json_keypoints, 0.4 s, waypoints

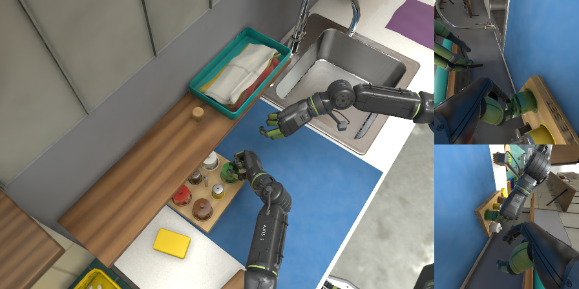R 632 -244 175, 75 3 -66, -4 100 0, 43, tips 15 18 125, 24 75 125, 6 76 125, -10 40 66, -21 39 60. L 656 -89 92, 75 26 -61, -33 94 1, 3, tips 15 -33 124, 16 -57 126, 6 -45 63, -10 -43 56, -22 -42 51. Base. Camera 427 283 1038, 29 -38 -88, -79 -61 0
{"right": {"points": [542.0, -247.4, 254.1, 633.5, -275.1, 175.0, 631.0, -212.6, 175.1], "thumb": [15.0, 17.9, 124.8], "index": [23.6, 75.3, 125.4], "middle": [6.2, 75.7, 125.3], "ring": [-9.8, 40.5, 65.7], "little": [-21.1, 39.4, 59.5]}, "left": {"points": [566.6, -120.1, 165.2, 652.6, -77.7, 92.1, 660.1, -99.4, 92.0], "thumb": [15.3, -33.0, 124.0], "index": [15.8, -56.9, 126.0], "middle": [6.5, -45.0, 62.9], "ring": [-10.1, -42.6, 56.4], "little": [-22.1, -41.6, 51.0]}, "base": [0.0, 0.0, 0.000]}

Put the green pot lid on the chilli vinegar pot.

{"right": {"points": [541.1, -246.9, 253.4, 633.2, -275.0, 175.2, 631.0, -212.2, 175.3], "thumb": [15.5, 17.5, 124.8], "index": [23.7, 75.1, 125.4], "middle": [6.3, 77.0, 125.4], "ring": [-9.8, 40.4, 65.1], "little": [-21.7, 39.5, 59.0]}, "left": {"points": [566.5, -119.8, 159.2, 653.2, -79.0, 86.1, 659.6, -98.0, 85.9], "thumb": [15.9, -42.0, 121.3], "index": [17.2, -48.3, 123.2], "middle": [6.4, -45.2, 63.0], "ring": [-10.3, -42.4, 57.4], "little": [-21.0, -41.6, 51.1]}, "base": [0.1, -0.2, 0.000]}
